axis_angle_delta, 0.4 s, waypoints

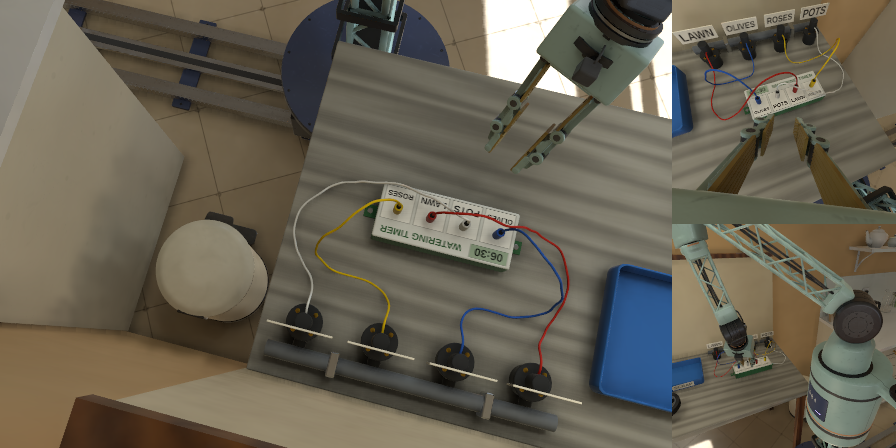R 302 -418 158, -22 -45 -87, -88 47 -1, 41. Base. Camera 114 -778 1036, -5 19 -98, 97 25 0

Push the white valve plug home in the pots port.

position: 0.2 0.7 0.2; rotation: 0.22 0.13 -0.97 1.3
base: 0.0 0.0 0.0
